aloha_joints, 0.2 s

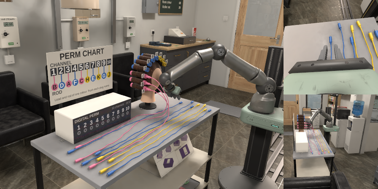R joints 54 53 12 72 -38 93 -33, 317 -473 861, -70 0 -71, 1 100 0, 22. Torso joints 437. Base. Camera 1755 364 1429, -74 -59 -32, -63 78 4
[0.945, 0.921, 0.204, 1.255, -0.670, 1.625, -0.572, 0.20, 0.437, 0.000, 0.000, 0.000]

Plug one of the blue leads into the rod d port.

[0.949, 0.917, 0.203, 1.268, -0.672, 1.616, -0.572, 0.20, 0.437, 0.000, 0.000, 0.000]
